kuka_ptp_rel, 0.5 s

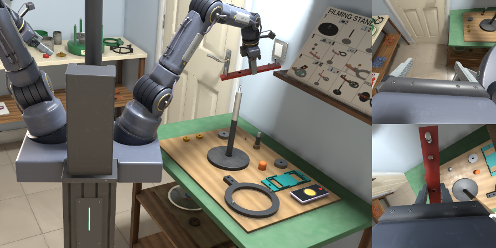R joints 47 12 -2 77 -17 57 44, 353 -649 1144, 17 -28 -94, -98 -3 -17, 32. L joints 7 -14 -8 121 32 54 77, 371 204 1193, 46 -61 -64, -87 -45 -20, 110. Torso joints 586. Base. Camera -1337 -54 1717, 88 -17 -44, -14 -98 10

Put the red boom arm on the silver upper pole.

R: PTP_REL {A1 0.89, A2 -7.34, A3 1.36, A4 1.38, A5 0.34, A6 8.51, A7 -22.16}
R: GRIP(0.0)
